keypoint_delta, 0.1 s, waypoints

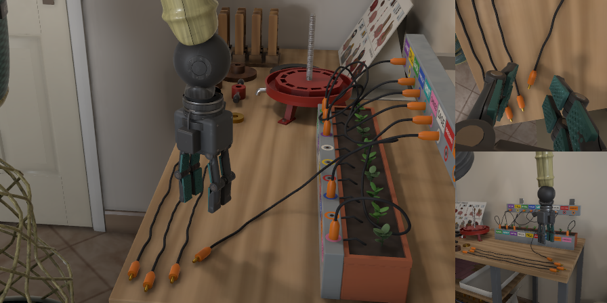R -39 525 901, 0 100 0, 82 0 -57, 46. Base. Camera 642, 0 45 89, 100 0 0

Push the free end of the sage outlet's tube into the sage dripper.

R497505500500500501498500498 B500500500
